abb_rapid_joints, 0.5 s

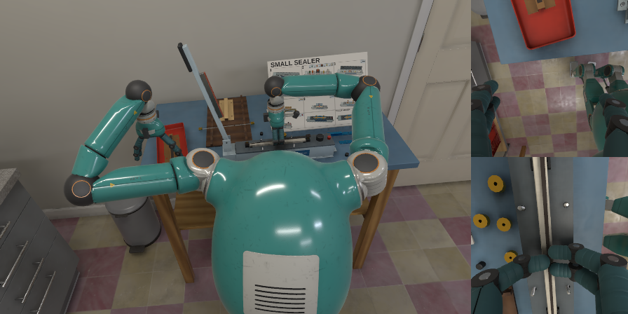R joints 130 41 -71 110 107 -96 -90, 386 13 75, 0 -5 -100, -99 -14 1, 0, tips 0 -8 128, 12 7 130, -12 7 130. L joints 127 146 -55 137 -45 116 -60, 183 404 173, 0 0 -100, 0 -100 0, 126, tips 0 75 145, 12 -74 147, -12 -74 147. Torso joints 354. Base. Camera -551 11 826, 74 14 -66, 11 -99 -8
T_ROB_R: MoveAbsJ [129.7,41.0,-70.8,109.9,107.0,-96.1,-89.5], vmax, fine, tool0;
T_ROB_R: g_MoveTo 0.0;
T_ROB_R: Set_thumb [0.0,-8.4,128.5];
T_ROB_R: Set_index [11.5,6.8,129.8];
T_ROB_R: Set_middle [-11.5,7.1,130.0];
T_ROB_L: MoveAbsJ [127.4,146.5,-55.0,136.7,-45.0,115.5,-59.9], vmax, fine, tool0;
T_ROB_L: g_MoveTo 126.1;
T_ROB_L: Set_thumb [0.0,75.1,145.5];
T_ROB_L: Set_index [11.5,-74.0,146.6];
T_ROB_L: Set_middle [-11.5,-74.0,146.5];
Set_torso [354.2];
Set_base [0.0,0.0,0.0];

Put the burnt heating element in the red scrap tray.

T_ROB_R: MoveAbsJ [129.1,42.9,-68.9,110.6,107.8,-95.1,-90.3], vmax, fine, tool0;
T_ROB_R: Set_thumb [0.0,-6.4,127.8];
T_ROB_R: Set_index [11.5,4.5,129.7];
T_ROB_R: Set_middle [-11.5,5.2,129.5];
